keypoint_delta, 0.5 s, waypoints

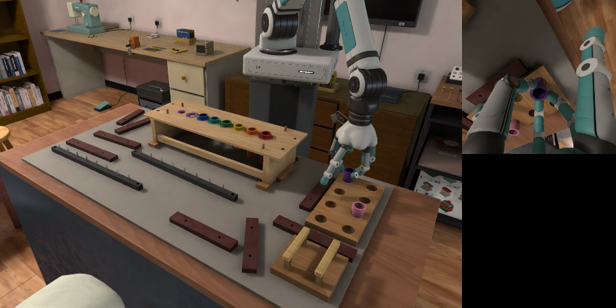R 332 508 788, 0 100 0, 82 0 -57, 26, tips 0 -20 146, 103 -34 137, 12 18 146, -13 17 146, -106 -35 135. Base. Camera 571, 0 50 87, 100 0 0

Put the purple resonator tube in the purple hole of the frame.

R488448507512500492488500508t500527482i497501502m486478485r514480486l508503506
